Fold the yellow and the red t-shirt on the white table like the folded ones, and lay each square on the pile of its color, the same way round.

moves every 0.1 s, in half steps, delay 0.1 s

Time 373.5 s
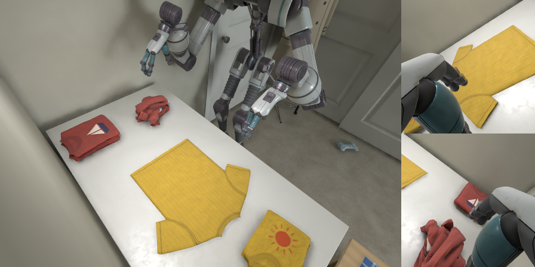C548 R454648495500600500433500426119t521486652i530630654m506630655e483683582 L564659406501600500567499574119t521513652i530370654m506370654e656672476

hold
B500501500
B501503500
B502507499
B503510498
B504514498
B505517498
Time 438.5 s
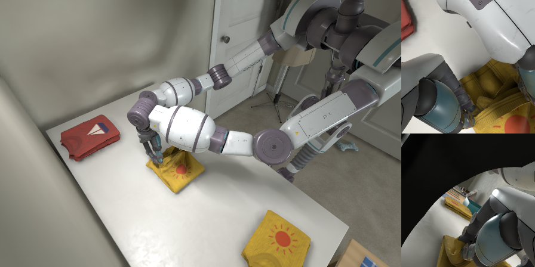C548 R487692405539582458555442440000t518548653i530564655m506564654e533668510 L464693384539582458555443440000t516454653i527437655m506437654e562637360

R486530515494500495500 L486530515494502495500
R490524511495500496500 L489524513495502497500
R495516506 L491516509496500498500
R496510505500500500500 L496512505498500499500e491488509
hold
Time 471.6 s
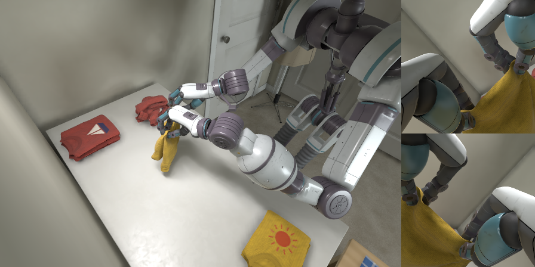C548 R483645411446584508416447488001t522548653i529570656m506570653e549682502 L476646380448584517570553452002t517456653i525435655m506433654e616671334

L501500498
hold
R500500500
hold
hold
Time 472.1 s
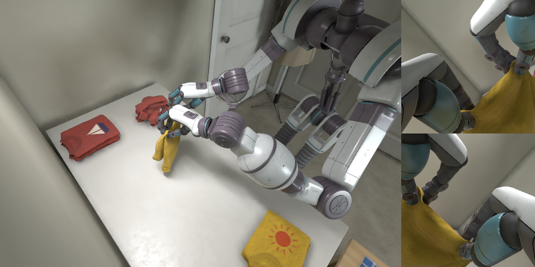C548 R483645411446584508416447487001t522549653i529570656m506569653e549682502 L477646380448584516571553453002t517456653i525435655m506433654e616671335

hold
hold
hold
hold
hold
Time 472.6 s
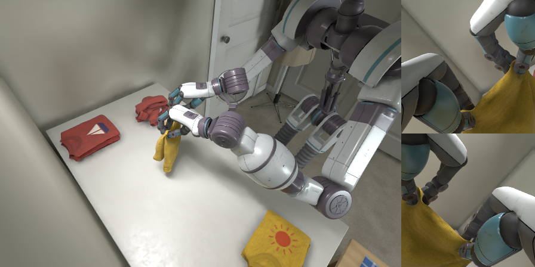C548 R483645411446584508416447487001t522549653i529570656m506569653e549682502 L476646380448584516571553453002t517456653i525435655m506433654e616671335

hold
hold
hold
hold
hold
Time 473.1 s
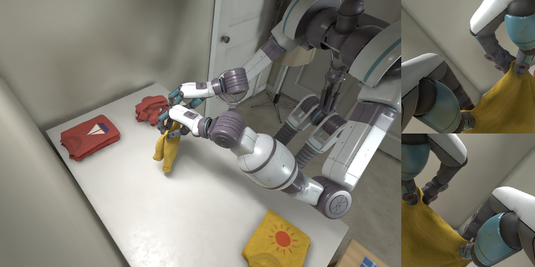C548 R483645411446584508416447487001t522549653i529570656m506569653e549682502 L476646380448584516571553453002t517456653i525435655m506433654e616671335

R496500500500496500500 L497500496500498500500
R489498495500492500500 L495498491500494500500
R478496489500488500500 L494496486500488500500
R469494485500484500500 L489494481500482500500
R462494481498480499500e479484521 L486494478500480500500
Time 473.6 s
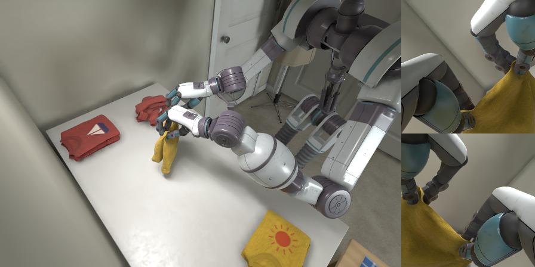C548 R481644410446584505417448483001t522549653i529570656m506569653e548681503 L476645378447584514573553457002t517456653i525435655m506433654e616672335

R459492480498478499500e477480524 L486494475500478500500
R457490479499476502500e477480524 L484494474500476500500
R458490477499476502500e478480523 L484492474500476500500
R460494476498476499500e477480520 L486492475498476499500
R459490475498476499500 L486490475497476501500
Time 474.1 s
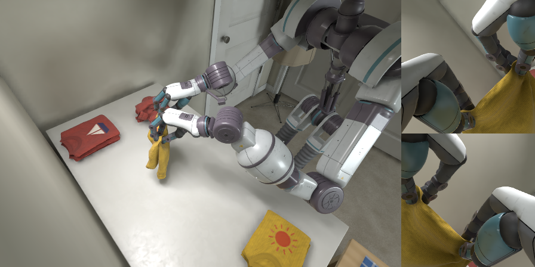C548 R470643403447584494422448465001t523549653i529570656m506569653e542676508 L471644371446584502581553474002t517456653i525435655m506433654e613674340

R456492476499476502500 L485492477499476502500
R456490476499476502500 L484494479500478500500
R457490474498476499500 L485492477498478499500
R457492474498476499500 L484492479498476499500
R459492475497478501500 L486494480500478500500
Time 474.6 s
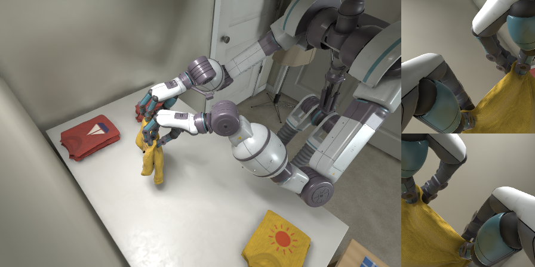C548 R459641395450585482431448449001t523549653i529570656m506569653e535670511 L467641364447584491585552492002t517456653i525435655m506433654e608676347

R463492480497480501500 L486494482499480502500
R474492485499484502500 L491496487497486501500
R484494492499490502500 L495498493498490499500
hold
R496498500
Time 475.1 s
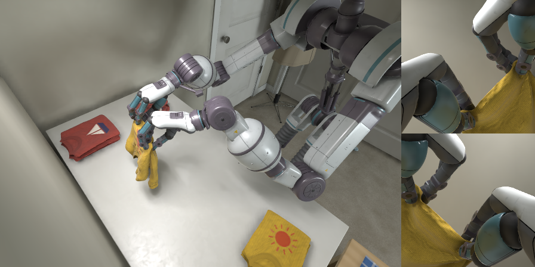C548 R452639390452584476439448441001t523549653i529570656m506569653e530665512 L464640361449584484585553503002t517456653i525435655m506433654e604677353

hold
hold
hold
hold
B499501504
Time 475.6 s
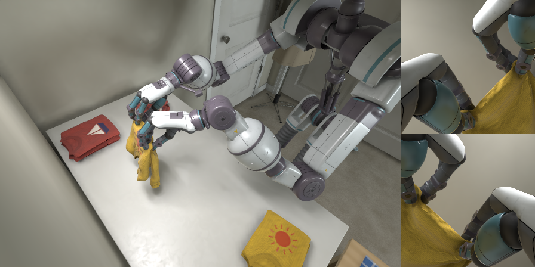C548 R452639390452584475439447441001t523549653i529570656m506569653e530665512 L464640361449584483585552503002t517456653i525435655m506433654e604677353

B496506514
R500498500500500500500 B492514527
R504496495 L506498492 B487521541
R508494493 B484526552
B481529560
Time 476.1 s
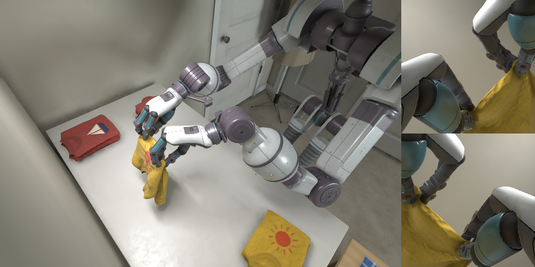C548 R465640367455584470445447435001t523549653i529570656m506569653e531665500 L480641339451584478585552511002t517456653i525435655m506433654e616677347

B479532565
B478533568
B479532568
B480530564
B482528558
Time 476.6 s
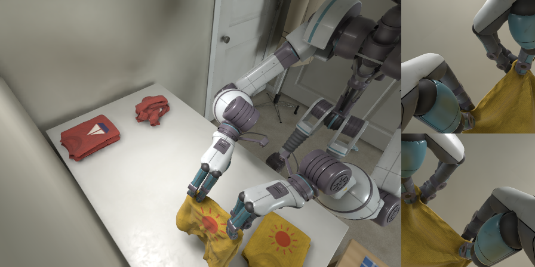C548 R506639319462584461461447425001t523549653i529570656m506569653e542665460 L527640295457584468580552530002t517456653i525435655m506433654e661677332

B485524549
B489518537
B493511524
B497505510
hold
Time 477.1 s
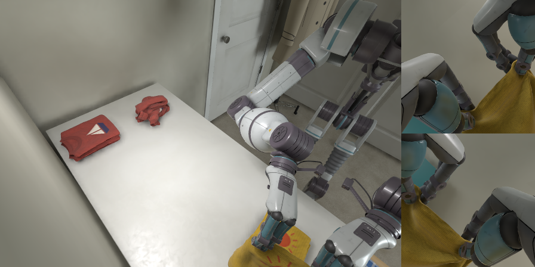C548 R544639289469584455474447419001t523549653i529570656m506569653e555665434 L569640269462584461573553543002t517456653i525435655m506433654e694677328

hold
hold
hold
hold
R500500500 L502500501
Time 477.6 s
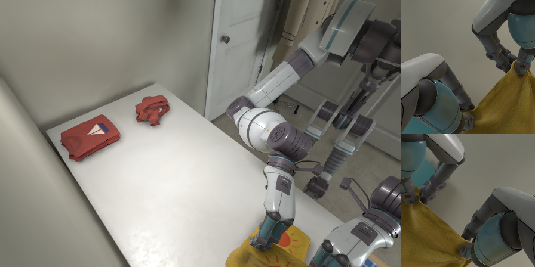C548 R543639289469584455474447419001t523549653i529570656m506569653e555665434 L567640269463584461574552542002t517456653i525435655m506433654e694677328

hold
R497500501
hold
hold
hold
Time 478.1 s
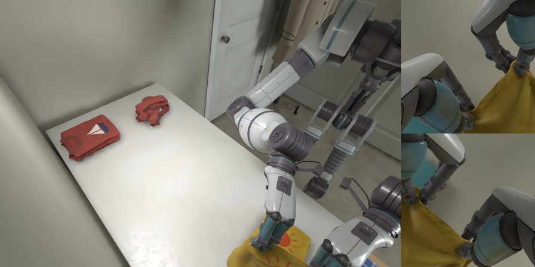C548 R543639289469584455474447419001t523549653i529570656m506569653e555665434 L567640269463584461574552543002t517456653i525435655m506433654e694677328

hold
hold
hold
hold
hold
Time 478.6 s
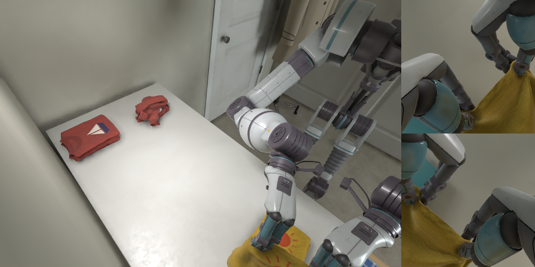C548 R543639289469584455474447419001t523549653i529570656m506569653e555665434 L567640269463584461574552543002t517456653i525435655m506433654e694677328

hold
hold
hold
hold
hold
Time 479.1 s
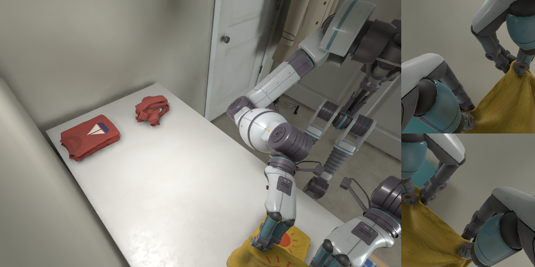C548 R543639289469584455474447419001t523549653i529570656m506569653e555665434 L567640269463584461574552543002t517456653i525435655m506433654e694677328

hold
hold
R500502500 L502502496
R500504500 L504506495
R504510497 L509512495
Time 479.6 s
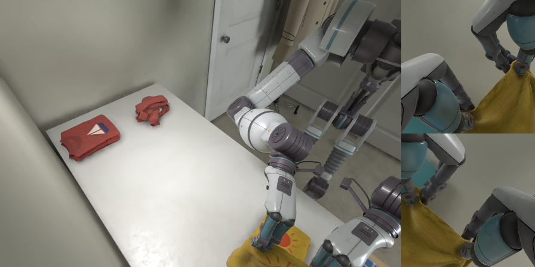C548 R543640289469584455474447419001t523549653i529570656m506569653e555665434 L567641269463584461574552542002t517456653i525435655m506433654e694677328

R508516497503498499500 L511516496
R511522496 L515522496501498498500
R512526499503498499500 L517524497503498499500
R513530504 L516528503504498497500
R514532513504500497500 L516532512
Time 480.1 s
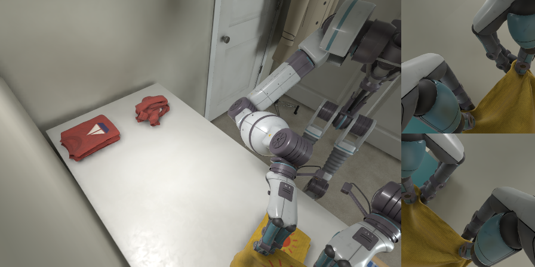C548 R546645288471585456474449418001t523549653i529570656m506569653e557666434 L571646269463585462574551544002t517456653i525435655m506433654e698679330

R518534522504500495500 L519532520504500495500
R522532528504500495500 L523532527504500495500
R523532531506500496500 L525530530505500494500
R523532534506500496500 L527532531507500495500
R524532532506500496500 L527530531507500495500
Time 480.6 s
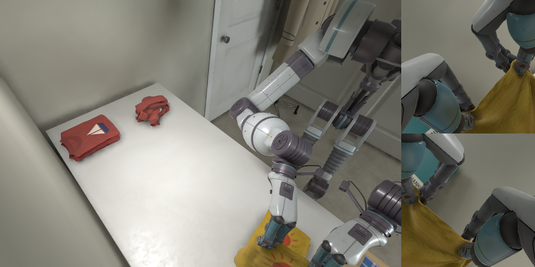C548 R552654295474588460473453416001t523549653i529570656m506569653e559671440 L576655275467588465576547546002t517456653i525435655m506433654e703683334

R523532531507500495500 L525534530507500495500
R523532531507500495500 L524532528505500494500
R521534530507500495500 L524534528505500494500
R522534528506500496500e501508525 L524534528507500495500
R522534528508500497500e501506525 L523532527507500495500
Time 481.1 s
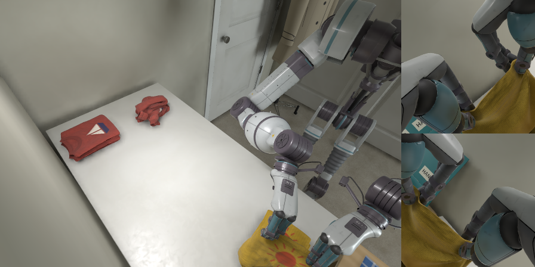C548 R558662303478591464471459414001t523549653i529570656m506569653e562675447 L583664284471591470578541548002t517456653i525435655m506433654e710687339

R521532530509500495500 L523532527507500495500
R519532529507500495500 L522532528505500494500
R519536529507500495500 L522536528507500495500
R522534528507500495500 L523534527507500495500
R520534528508500493500 L523534525507500495500
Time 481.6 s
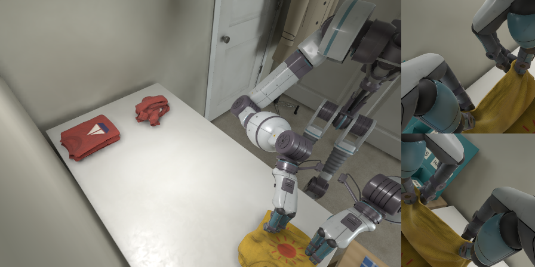C548 R564671311482594470469466411001t523549653i529570656m506569653e564677453 L589673291475594476579534551002t517456653i525435655m506433654e716691344

R520536528510500494500 L521534526508500493500
R520536528509500495500 L521536526508500493500
R518534527509500495500 L521536526508500493500
R518536527508500493500 L522536524508500493500
R518536527508500493500 L522534524508500493500
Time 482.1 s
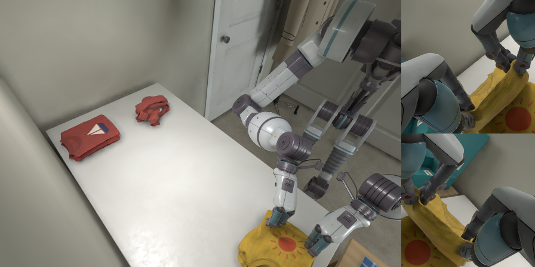C548 R569680317486596476468473409001t523549653i529570656m506569653e566680459 L594681298479596482581527552002t517456653i525435655m506433654e721693349

R518538527509500495500 L521534526508500493500
R520538528509500495500 L521536526507500495500
R518536527507500495500 L520536523507500495500
R517534524507500495500 L519534520507500495500
R516530521506500496500 L517530520505500494500
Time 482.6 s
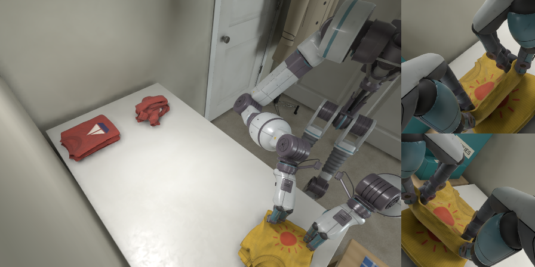C548 R575690325492598483466481408001t523549653i529570656m506569653e569682465 L600691305485598489582519554002t517456653i525435655m506433654e727695354

R514526518504500495500 L514526516504500495500
R511522514504500497500 L512522512504500497500
R507518512504500497500e497498510 L511518510504500497500
R505512509 L507512508
R502508505 L505508504
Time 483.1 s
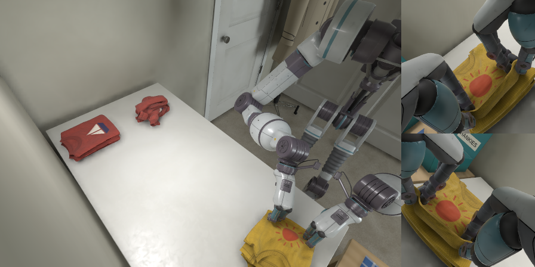C548 R578696329495599486466485407001t523549653i529570656m506569652e571684468 L603697309487599492582515555002t518456653i525435655m506433654e730696358

L504506502501500498500
hold
R499506502
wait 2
R499504502t501525490 L500504500t506472490
R498502504t500513494i501489495m500502500 L499502502t505483494i504510496m500500499
R498498504t499491499i501512500m500515502 L501498503t504505499i503489500m500486500
R499496506t498476501i501524500m500521502 L502494505t503519500i503477500m500482500
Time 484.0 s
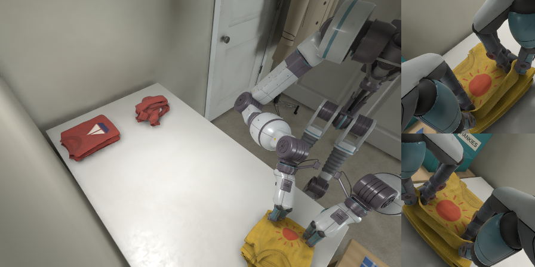C548 R579696329495599486466485407001t523549653i529571656m506570653e571683469 L604697310488599492582515555002t518456653i527435655m506432654e730696358

R501494507t498472501i500518499m500520501 L502492505t501524501i501474499m500477501
R504494506i500516498m500513501 L503492508t500518500i501479498m500485501
R505494507t500493500i500505499m500505500 L505494509t500507500i501491499
R507494508i500502500m500501500 L507496508t500501500i500498500
R509494509i500498500 L509496509i500501501
